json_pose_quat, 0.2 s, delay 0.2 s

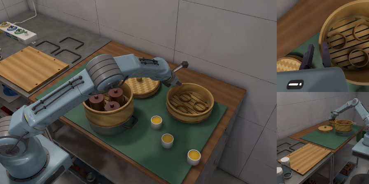R 743 -302 95, 63 -27 -73, -40 -91 0, 25. Camera -89 -676 865, 59 44 -68, 58 -81 -3
{"arm": {"position": [0.743, -0.302, 0.095], "rotation": [0.075, 0.910, -0.192, 0.360], "gripper": 0.025}}

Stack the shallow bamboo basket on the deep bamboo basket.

{"arm": {"position": [0.744, -0.298, 0.067]}}
